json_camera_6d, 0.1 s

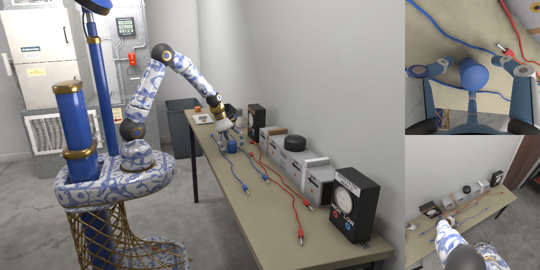R 147 53 1443, 37 90 23, 16 18 -97, 80, tips 0 -48 147, 42 24 147, -42 24 147. Base. Camera 610, -5 -93 -36
{"arm": {"position": [0.147, 0.053, 1.443], "rotation": [0.914, -0.399, 0.078, 0.160, 0.177, -0.971], "gripper": 0.080, "thumb": [0.000, -0.048, 0.147], "index": [0.042, 0.024, 0.147], "middle": [-0.042, 0.024, 0.147]}, "base": [0.000, 0.000, 0.000]}

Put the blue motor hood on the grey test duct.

{"arm": {"position": [0.148, 0.055, 1.445], "rotation": [0.913, -0.400, 0.078, 0.160, 0.178, -0.971], "gripper": 0.080, "thumb": [0.000, -0.048, 0.147], "index": [0.041, 0.024, 0.147], "middle": [-0.041, 0.024, 0.147]}, "base": [0.000, 0.000, 0.000]}
